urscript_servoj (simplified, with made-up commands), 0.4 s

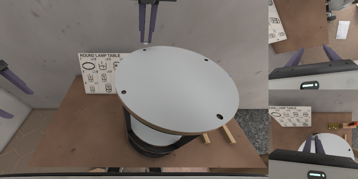R joints 123 13 -94 76 106 -96 72, 515 -42 1088, 27 -4 -96, -16 -99 0, 15. L joints 85 86 -68 116 97 -106 -62, 347 421 931, 0 0 -100, -100 4 0, 90. Torso joints 279. Base. Head 0 50. Camera 147 0 1243, 64 0 -77, 0 -100 0
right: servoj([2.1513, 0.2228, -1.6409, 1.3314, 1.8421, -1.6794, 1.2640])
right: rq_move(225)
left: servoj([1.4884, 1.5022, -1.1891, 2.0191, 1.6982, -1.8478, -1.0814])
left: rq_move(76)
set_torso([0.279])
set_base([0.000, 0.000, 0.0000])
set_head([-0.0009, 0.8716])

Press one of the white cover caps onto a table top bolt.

right: servoj([2.1415, 0.2263, -1.6422, 1.3463, 1.8350, -1.6687, 1.2659])
right: rq_move(254)
set_base([0.000, 0.000, 0.0001])
